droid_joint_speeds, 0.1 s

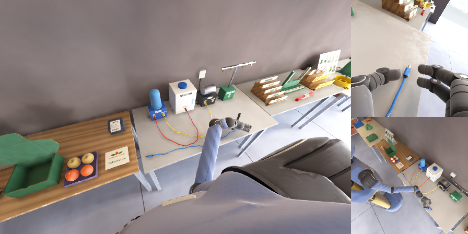R joints 8 -6 42 107 59 -39 47, 464 -794 71, 4 -81 -58, -94 -23 25, 32, tips 0 -28 159, 15 26 160, -15 27 160. Torso joints 877. Base. Head -24 49. Camera 124 -36 889, 60 -26 -76, -41 -91 0

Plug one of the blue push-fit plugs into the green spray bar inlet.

[0.08, 0.05, 0.06, -0.19, 0.07, 0.11, 0.13, 0.79, 0.000, 0.000, 0.000, 0.000, 0.000, 0.000, 0.000, 0.000, 0.000, 0.000, 0.000, 0.000, 0.00, 0.00, 0.00]
